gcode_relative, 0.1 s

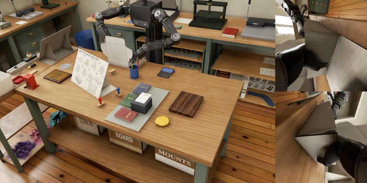R 523 -74 27, 64 10 -76, 7 98 20, 5, tips 7 26 103, 17 42 103, 3 45 106, -11 49 102, -22 51 93. L 500 149 24, 66 2 -75, -10 99 -6, 0, tips 12 -31 105, 18 -41 105, 4 -42 104, -12 -40 102, -22 -41 91. Base. Camera 2038 1522 1155, -62 -53 -58, -61 79 -7

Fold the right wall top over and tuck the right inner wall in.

T1 G91 G1 X-0.1 Y0.1 Z-0.7 A-1.5 B-0.4 C1.5 S0.0
T2 G91 G1 X-0.6 Y0.2 Z0.2
